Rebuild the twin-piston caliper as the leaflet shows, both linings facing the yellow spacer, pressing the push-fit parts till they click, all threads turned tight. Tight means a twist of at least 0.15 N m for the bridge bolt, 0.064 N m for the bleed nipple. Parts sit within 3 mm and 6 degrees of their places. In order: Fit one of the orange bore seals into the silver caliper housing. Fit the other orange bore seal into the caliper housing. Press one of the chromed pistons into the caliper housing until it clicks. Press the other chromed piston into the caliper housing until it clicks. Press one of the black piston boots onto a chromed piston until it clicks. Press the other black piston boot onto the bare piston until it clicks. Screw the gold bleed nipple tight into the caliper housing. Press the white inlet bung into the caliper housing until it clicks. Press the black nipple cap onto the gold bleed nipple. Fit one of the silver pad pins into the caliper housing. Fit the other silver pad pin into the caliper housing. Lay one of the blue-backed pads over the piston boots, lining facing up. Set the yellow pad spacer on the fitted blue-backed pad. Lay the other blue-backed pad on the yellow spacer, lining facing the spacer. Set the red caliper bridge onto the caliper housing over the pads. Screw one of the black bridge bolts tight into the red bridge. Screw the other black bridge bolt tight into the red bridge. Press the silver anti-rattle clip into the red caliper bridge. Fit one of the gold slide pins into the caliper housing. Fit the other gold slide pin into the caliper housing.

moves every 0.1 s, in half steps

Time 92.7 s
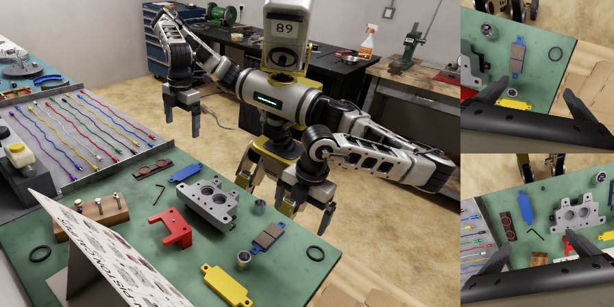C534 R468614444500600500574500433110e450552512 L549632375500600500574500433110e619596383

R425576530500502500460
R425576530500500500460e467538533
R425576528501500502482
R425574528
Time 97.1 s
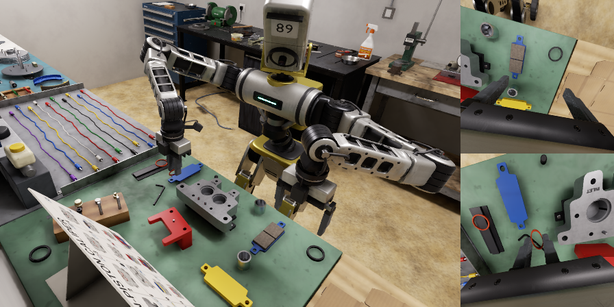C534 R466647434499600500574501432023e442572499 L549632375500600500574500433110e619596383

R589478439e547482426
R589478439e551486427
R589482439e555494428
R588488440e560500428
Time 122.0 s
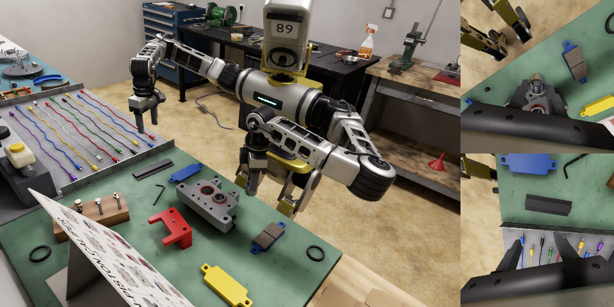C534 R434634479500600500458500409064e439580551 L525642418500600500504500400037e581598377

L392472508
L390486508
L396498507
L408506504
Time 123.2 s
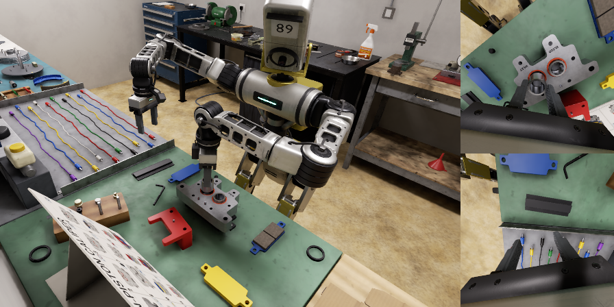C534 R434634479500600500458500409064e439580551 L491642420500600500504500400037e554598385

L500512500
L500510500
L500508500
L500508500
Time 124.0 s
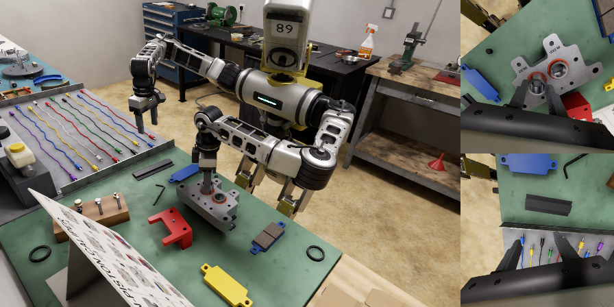C534 R434634479500600500458500409064e439580551 L491645420500600500504500400037e554600385

L500526500
L500526500
L500516500e500500500
hold
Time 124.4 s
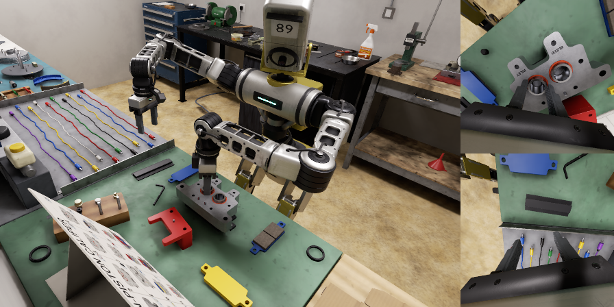C534 R434634479500600500458500409064e439580551 L491650420500600500504500400037e554601385

L500500500500500500510
L500500500500500500508
hold
hold
hold
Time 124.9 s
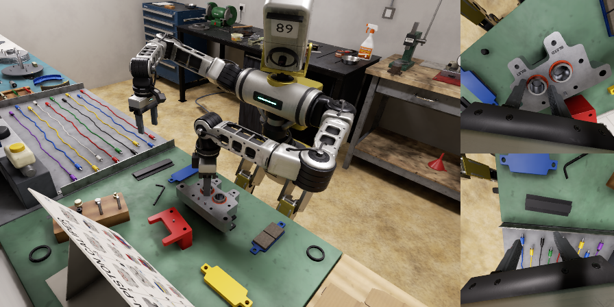C534 R434634479500600500458500409064e439580551 L491650420500600500504500400045e554601385

L500492500
L500484500
L500488500
L500496500
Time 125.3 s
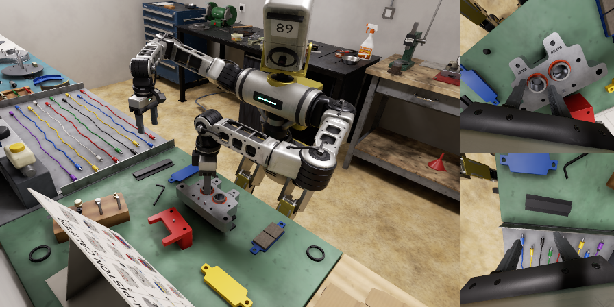C534 R434634479500600500458500409064e439580551 L491648420500600500504500400045e554600385

hold
L500500500500500500475
hold
hold
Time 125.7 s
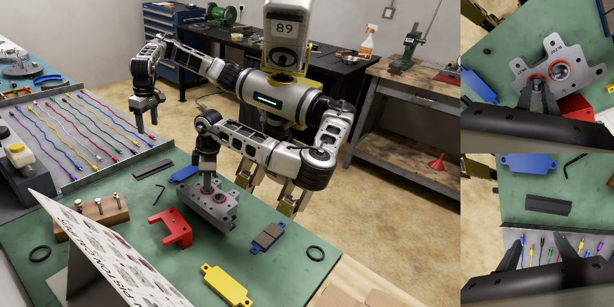C534 R434634479500600500458500409064e439580551 L491648420500600500504500400020e554600385

hold
L500502500
L500506500
L500508500
hold
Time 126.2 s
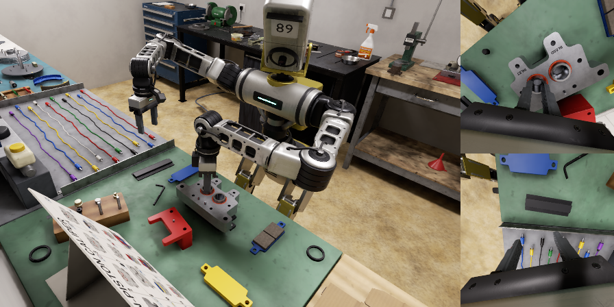C534 R434634479500600500458500409064e439580551 L491649420500600500504500400020e554601385

L500502500
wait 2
L500510500
L500518500
L500526500
L500534500
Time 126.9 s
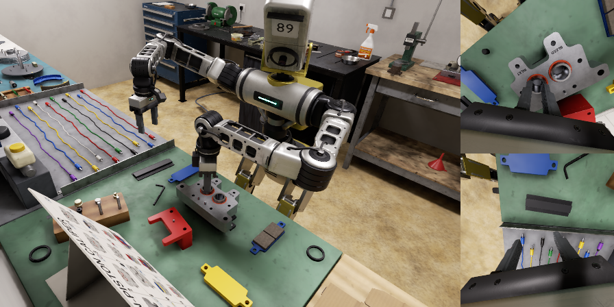C534 R434633479500600500458500409064e439580551 L491649420499600499504500400020e554601385

L500536500
L500532500
L500518500
L500504500
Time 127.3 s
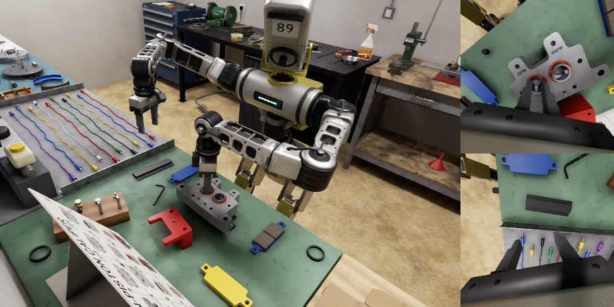C534 R434634479500600500458500409064e439580551 L491649420500600500504500400020e554601385

L500500500
hold
hold
hold
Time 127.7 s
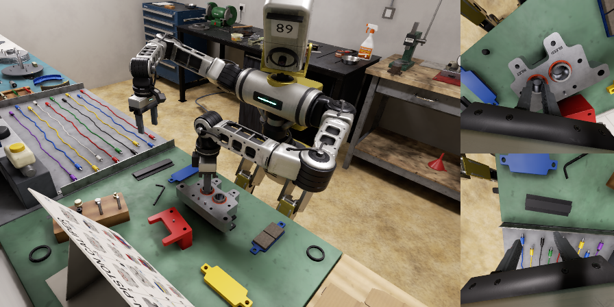C534 R434634479500600500458500409064e439580551 L491649420500600500504500400020e554601385

L509486496
L524474488
L549474473
L572486460
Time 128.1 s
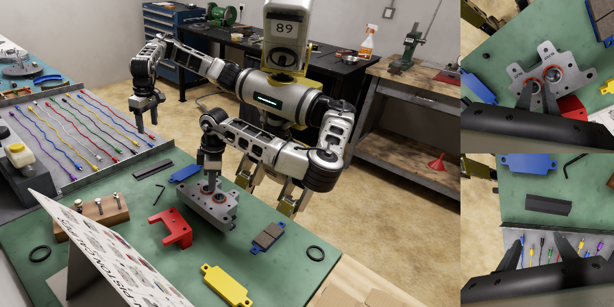C534 R434634479500600500458500409064e439580551 L497645417500600500504500400020e560599382

L587494452
L591500453e599500476
L591506453e605500483
L591508451e607500490
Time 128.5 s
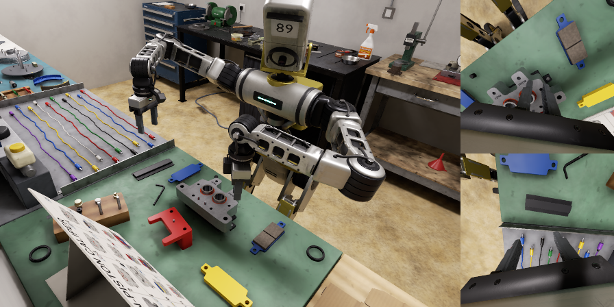C534 R434634479500600500458500409064e439580551 L513645408499600500504500400020e581600377

L591510451
L591512451499500498540
L591514451499500498540
L589514452500500500535
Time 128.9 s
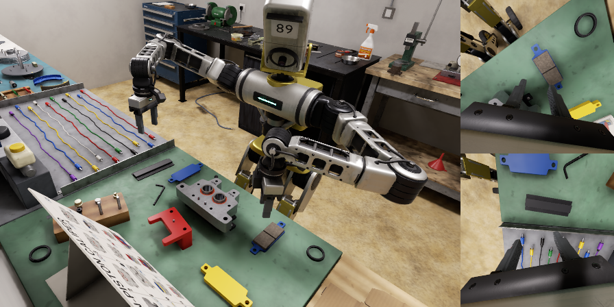C534 R434634479500600500458500409064e439580551 L535647396500600500504500400059e605601379

L589514452
L589518452
L589520452
L587524454
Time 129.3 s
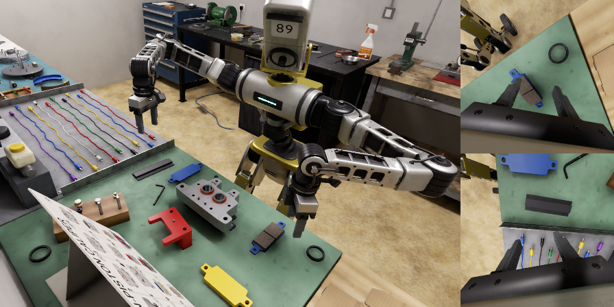C534 R434634479500600500458500409064e439580551 L554651386499600500504500400064e627601387

L580530458499500498500
L567536464
L541540477
L516540490
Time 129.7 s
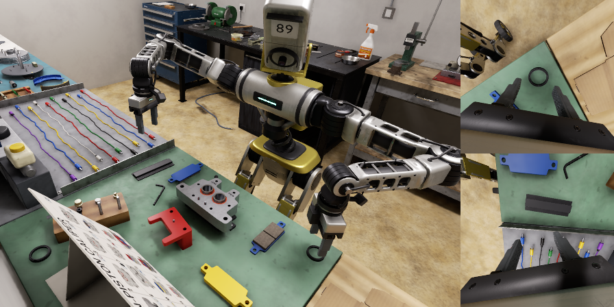C534 R434634479500600500458500409064e439580551 L568657379500600500504500400064e638601396

L503526497
hold
hold
hold
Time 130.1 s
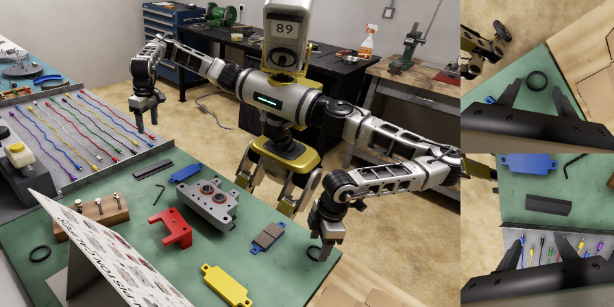C534 R434634479500600500458500409064e439580551 L569662378500600500504500400064e639601396

L498512501
L499522502
L501522502
L500514500
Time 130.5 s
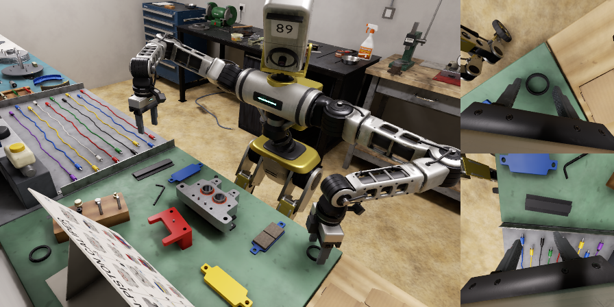C534 R434634479500600500458500409064e439580551 L569665378500600500504500400064e638601396

L499510498
L500510500
hold
L500502500
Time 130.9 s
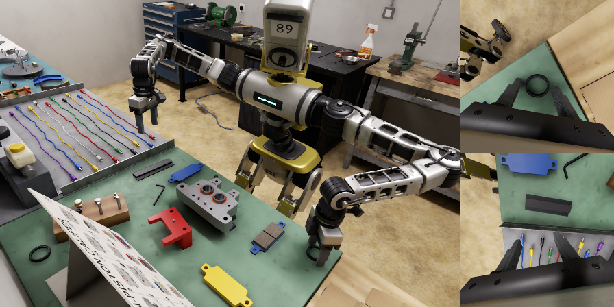C534 R434634479500600500458500409064e439580551 L569667378500600500504500400064e638602396

hold
L500500500500500500476
hold
hold
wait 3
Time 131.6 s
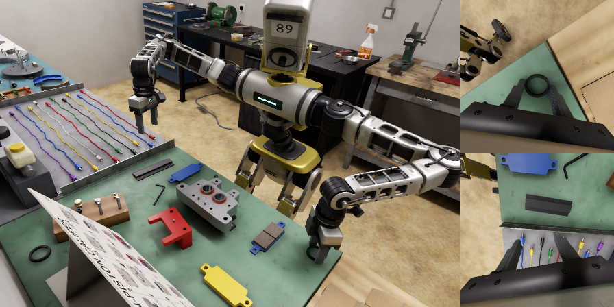C534 R434634479500600500458500409064e439580551 L569667378500600500504500400048e638602396

L491482504
L476462512
L448452524
L426454534e440502454
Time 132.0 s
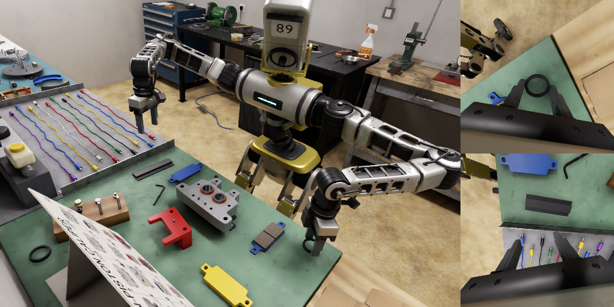C534 R434634479500600500458500409064e439580551 L563660381500600500504500400048e634602393

L416460541e427498449
L412466542
L410470544
L410472542
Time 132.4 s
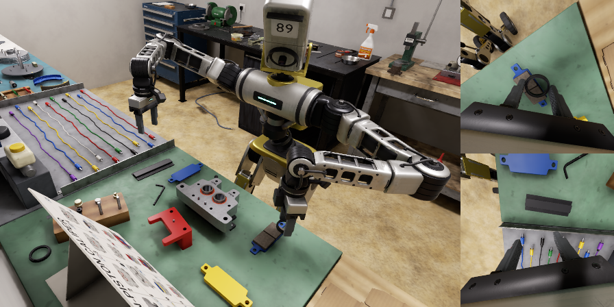C534 R434634479500600500458500409064e439580551 L545653390500600500504500400048e616602382

L410474542
L410474544
L408476545
L408476543e395484493
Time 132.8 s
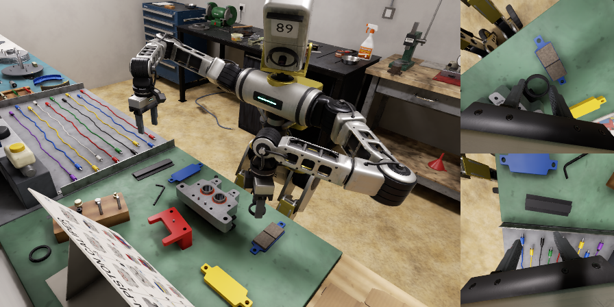C534 R434634479500600500458500409064e439580551 L528648398500600500504500400048e593602377

L408478543
L412480542
L419486540
L432494532
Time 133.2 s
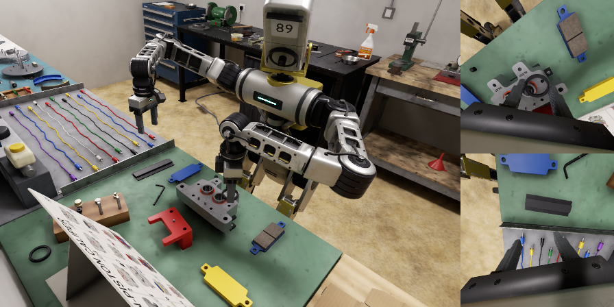C534 R434634479500600500458500409064e439580551 L506643408500600500504500400048e571599379

L459510519
L484524508
L496520501
hold
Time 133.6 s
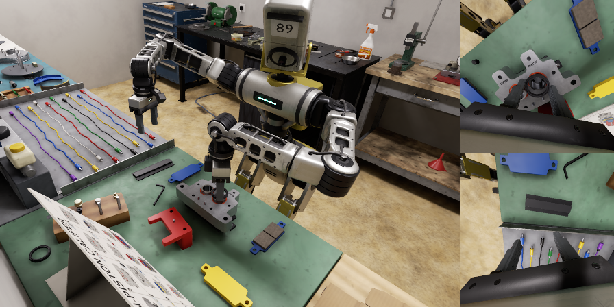C534 R434634479500600500458500409064e439580551 L501646411500600500504500400048e565600380

hold
L502500499
hold
L502506499
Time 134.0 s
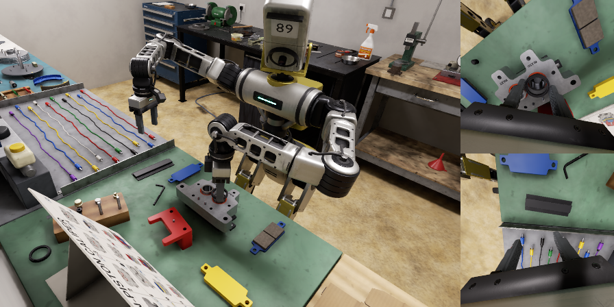C534 R434634479500600500458500409064e439580551 L501646411500600500504500400048e565600380

L502512499
L500516500
L500514500
L500512500
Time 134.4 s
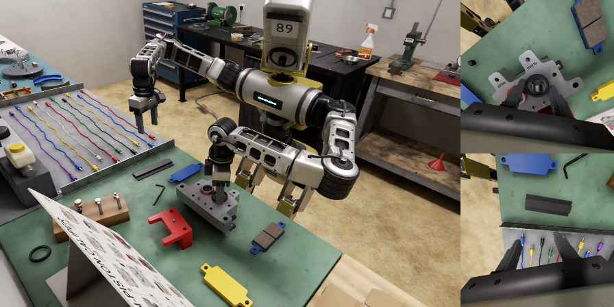C534 R434634479500600500458500409064e439580551 L501649411500600500504500400048e566602380

L500510500
L500506500
hold
hold
L500502500500500500510
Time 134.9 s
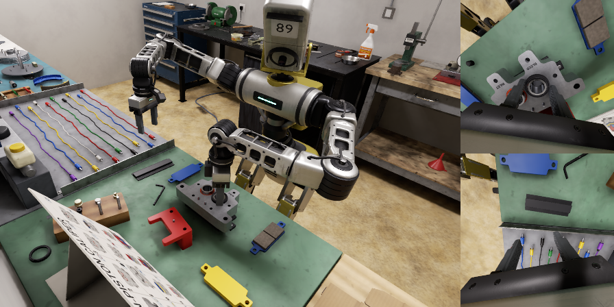C534 R434634479500600500458500409064e439580551 L501650411500600500504500400048e566602380

L500502500500500500509
hold
hold
L500494500
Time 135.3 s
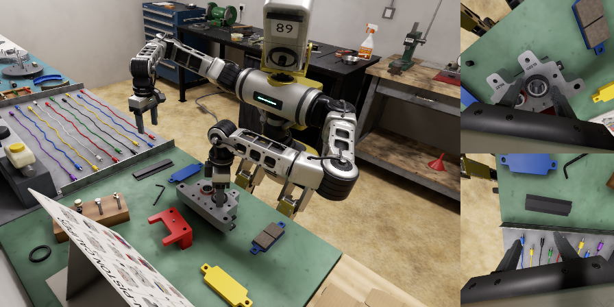C534 R434634479500600500458500409064e439580551 L501650411500600500504500400057e566602380

L500486500
L500484500
L500490500
hold
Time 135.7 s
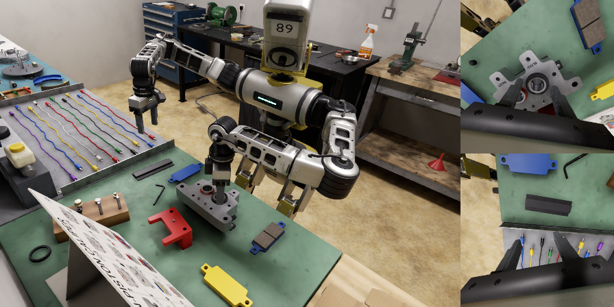C534 R434634479500600500458500409064e439580551 L501648411500600500504500400057e566601380

hold
L500500500500500500483
hold
hold
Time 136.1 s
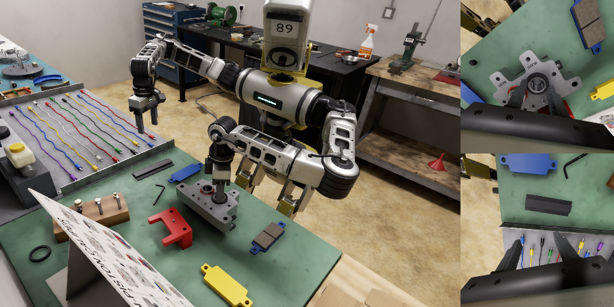C534 R434634479500600500458500409064e439580551 L501648411500600500504500400040e566601380

hold
L500502500
L500506500
L500510500
hold
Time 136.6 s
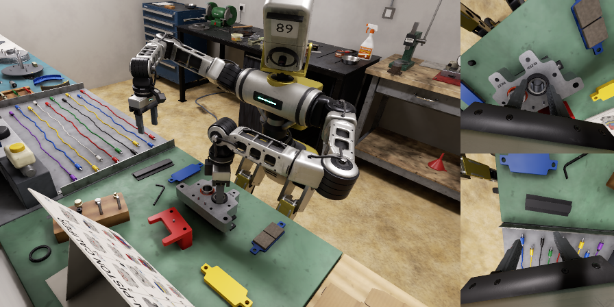C534 R434634479500600500458500409064e439580551 L501649411500600500504500400040e566602380

hold
L502510499
L502518499
L502526499
L502534499
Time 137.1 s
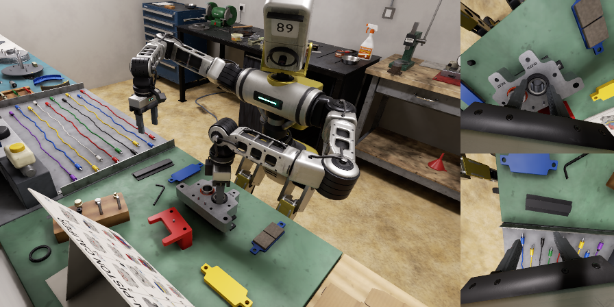C534 R434634479500600500458500409064e439580551 L501649411499600499504499400040e566602380

L502534499
L502532499
L502518499
L502504499
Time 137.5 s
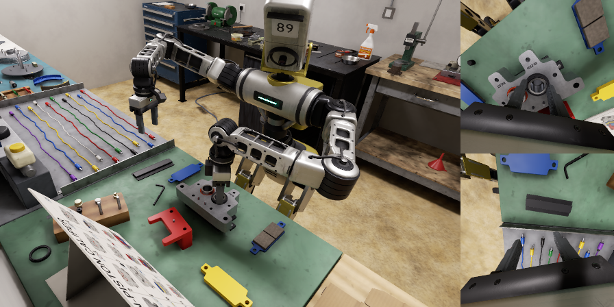C534 R434634479500600500458500409064e439580551 L501649411499600500504500400040e566602380

L502500499
Le500494500
hold
hold
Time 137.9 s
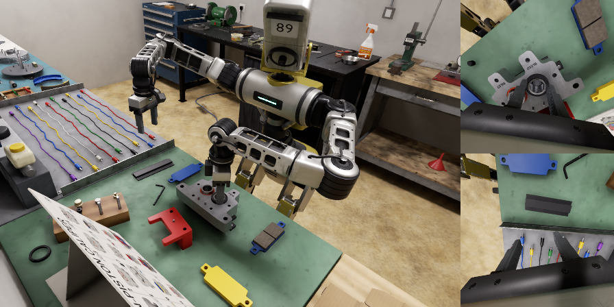C534 R434634479500600500458500409064e439580551 L501649411500600500504500400040e566602380

R488506526 L509486494
R475510556 L522474488
R465514580 L547468475
R460516591 L571472463
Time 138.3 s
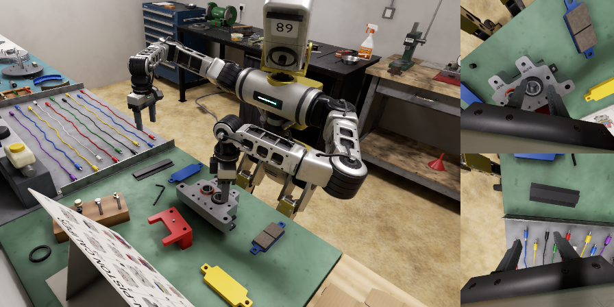C534 R431635487500600500458500409064e441587560 L504646409500600500504500400040e571600379

R457516596 L583478453
R455516597500498500500 L585482453500500500488
R455516597 L585482453
R457516596 L587482452e597490508
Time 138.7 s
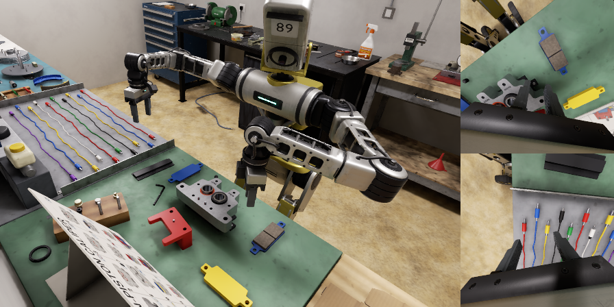C534 R420639510501600499459500409064e449601574 L524640398499600500504500400028e592599377

R462514584 L587482452e595490514
R470510566 L587482452e592492521
R483506538 L587482452
L583482453
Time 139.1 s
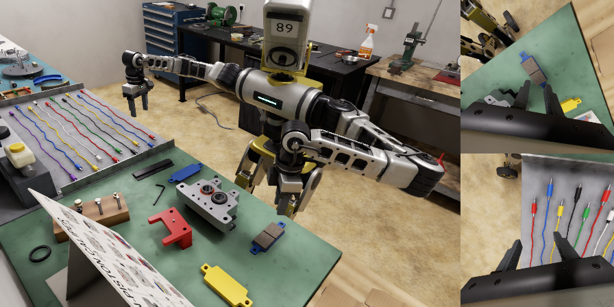C534 R415641524501600499459500409064e455608580 L541637389499600500504500400028e614597381

L570486461
L554490469
L530494482
hold
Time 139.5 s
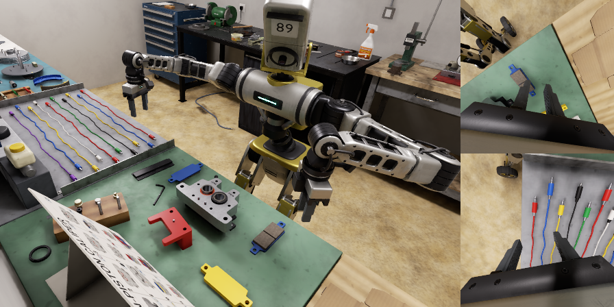C534 R414641524500600500459500409064e455608580 L555634381499600500504500400028e625597386

L500500500
hold
B501500500
B509500500
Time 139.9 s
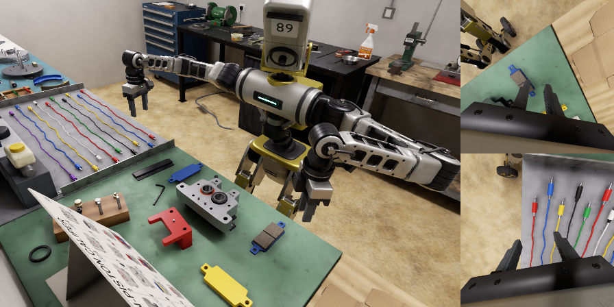C534 R414641524500600500459500409064e455608579 L555634381499600500504500400028e625597386

B524500500
B538500500
B541500500
B533500500
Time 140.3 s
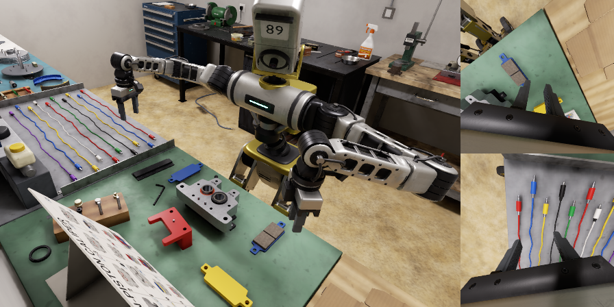C534 R405642514500600500459500409064e446608570 L545634371500600500504500400028e616597376

B517500500
L503498503500500500500 B504500505
B498500516
B498500529
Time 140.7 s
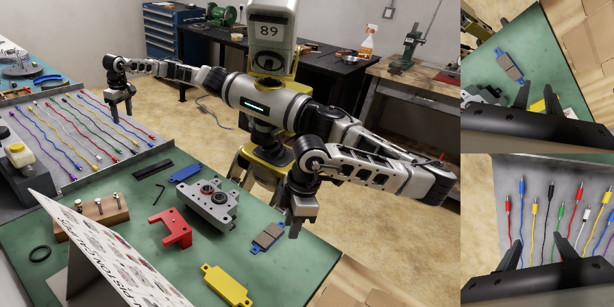C534 R402641508500600500460500408064e442608564 L545634368500600500506500400028e615597374

R499500496 L501502498 B499500542
B500500553
B500500563
R499500498 B501500570
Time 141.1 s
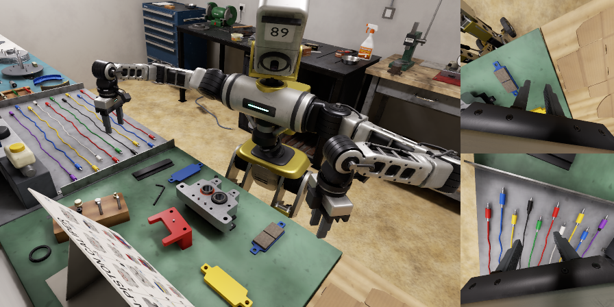C534 R400641490500600500472500404064e431608548 L560634369500600500518500402028e631597387

L502500501 B501500574
R499500498500498500500 B500500576
B500500575
B500500573
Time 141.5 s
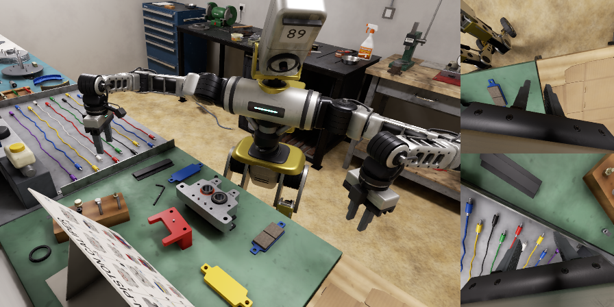C534 R403641454500600500498500400064e419608521 L589634377500600500542500409028e651597409

R500500500 B500500567
B500500560
B500500550
R499500502 L498500499 B500500539
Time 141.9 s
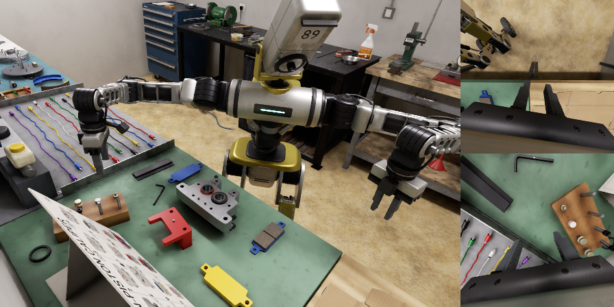C534 R411641429500600500516500401064e415608497 L607634387500600500558500419028e663597430

B500500526
B500500513
R499500502500502500500 L498500499
B500500501
